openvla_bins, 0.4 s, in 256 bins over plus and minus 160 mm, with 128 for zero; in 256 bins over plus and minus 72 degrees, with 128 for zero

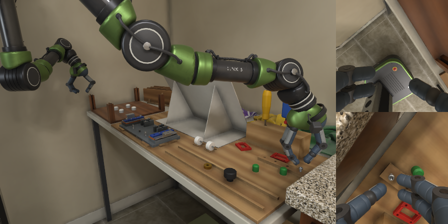R 362 124 618, 5 96 28, -98 -1 18, 14, tips 0 -16 146, 12 15 147, -12 15 146. L -440 -98 1163, 4 96 27, 99 -1 -12, 40, tips 0 29 129, 12 -28 131, -12 -28 131. Base. Camera 366, -5 -96 -28

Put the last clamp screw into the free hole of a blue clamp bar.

129 139 131 128 128 128 28 128 128 128 128 128 128 128 128 128 128 128 128 128 128 128 80 128 128 128 128 128 128 128 128 128 128 128 128
